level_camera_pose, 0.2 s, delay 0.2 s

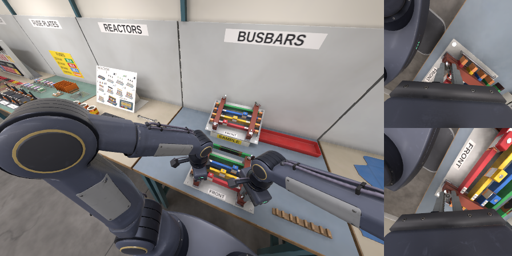R 208 539 181, -1 100 0, -24 0 97, 16. L 23 539 259, 0 100 0, -16 0 99, 16. Base. Camera 617, 0 69 72, 100 0 0
R552635295499600500476500597016 L506635315500600500484500599016 B500500500

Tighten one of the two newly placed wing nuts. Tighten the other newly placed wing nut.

R552635295499600500548500588013 L506635315500600500552500585013
